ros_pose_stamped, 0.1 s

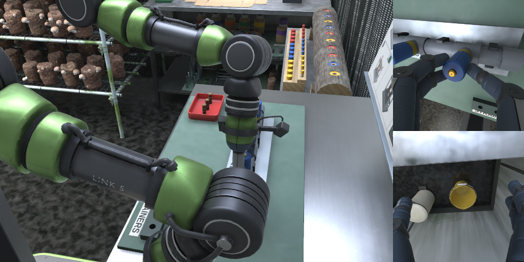R 625 -272 87, 0 0 -100, 100 0 0, 126, tips 0 -75 146, 12 74 147, -12 74 147. L 677 49 114, 2 31 -95, -6 -95 -31, 21, tips 0 19 145, 12 -20 146, -12 -18 146. Base. Camera 728 -549 617, -20 79 -58, 98 21 -4
right_pose: {position: {x: 0.6250, y: -0.2720, z: 0.0871}, orientation: {x: -0.707, y: -0.707, z: 0.001, w: 0.002}}
right_gripper: {position: 0.1261}
right_thumb: {thumb_x: 0.0000, thumb_y: -0.0749, thumb_z: 0.1456}
right_index: {index_x: 0.0115, index_y: 0.0736, index_z: 0.1467}
right_middle: {middle_x: -0.0115, middle_y: 0.0736, middle_z: 0.1467}
left_pose: {position: {x: 0.6770, y: 0.0488, z: 0.1141}, orientation: {x: -0.987, y: 0.034, z: -0.006, w: 0.157}}
left_gripper: {position: 0.0209}
left_thumb: {thumb_x: 0.0000, thumb_y: 0.0188, thumb_z: 0.1446}
left_index: {index_x: 0.0115, index_y: -0.0204, index_z: 0.1464}
left_middle: {middle_x: -0.0115, middle_y: -0.0180, middle_z: 0.1457}
base: {forward: 0.0000, left: 0.0000, turn_left: 0.000}

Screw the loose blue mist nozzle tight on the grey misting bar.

right_pose: {position: {x: 0.6248, y: -0.2714, z: 0.0874}, orientation: {x: -0.707, y: -0.707, z: 0.001, w: 0.000}}
left_pose: {position: {x: 0.6749, y: 0.0500, z: 0.1150}, orientation: {x: -0.928, y: 0.337, z: -0.054, w: 0.148}}
left_gripper: {position: 0.0060}
left_thumb: {thumb_x: 0.0000, thumb_y: -0.0082, thumb_z: 0.1313}
left_index: {index_x: 0.0115, index_y: 0.0027, index_z: 0.1364}
left_middle: {middle_x: -0.0115, middle_y: 0.0010, middle_z: 0.1381}
